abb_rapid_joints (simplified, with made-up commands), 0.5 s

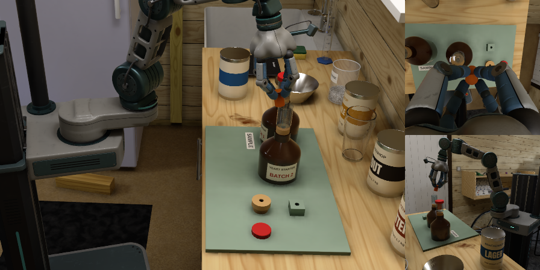R joints 2 42 11 68 3 86 103, 529 -306 292, 18 -18 -97, -86 -51 -6, 19, tips 0 -19 157, 17 0 158, 0 20 157, -22 0 157. Torso joints 596. Base. Camera 31 -1419 938, 22 81 -55, 97 -25 3
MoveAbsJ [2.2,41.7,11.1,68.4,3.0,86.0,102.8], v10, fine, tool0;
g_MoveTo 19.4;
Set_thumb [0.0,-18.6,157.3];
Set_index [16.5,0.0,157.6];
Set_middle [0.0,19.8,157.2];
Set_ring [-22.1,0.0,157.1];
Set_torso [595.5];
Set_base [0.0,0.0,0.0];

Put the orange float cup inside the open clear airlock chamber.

MoveAbsJ [9.7,27.7,29.9,43.3,0.5,106.5,111.7], v300, fine, tool0;
g_MoveTo 4.6;
Set_thumb [0.0,-11.5,154.3];
Set_index [5.7,0.0,152.0];
Set_middle [0.0,8.9,152.1];
Set_ring [-12.1,0.0,152.4];
